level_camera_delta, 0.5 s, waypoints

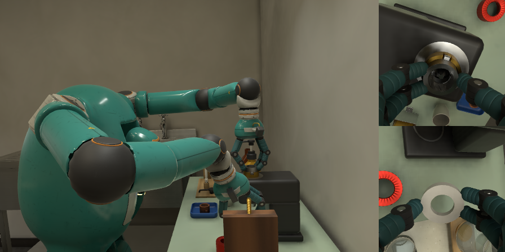R 136 337 712, 41 86 31, 91 -39 -14, 39, tips 0 -29 145, 12 28 147, -12 27 147. L 176 238 852, 1 100 0, -99 1 -16, 28, tips 0 24 145, 12 -22 146, -12 -22 146. Base. Camera 460, -1 12 99, 100 6 0

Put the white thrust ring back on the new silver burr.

R500500500500500500485t500507498i500494499m500495499 L500501500500500500514t500508500i500492500m500491500 B500500500
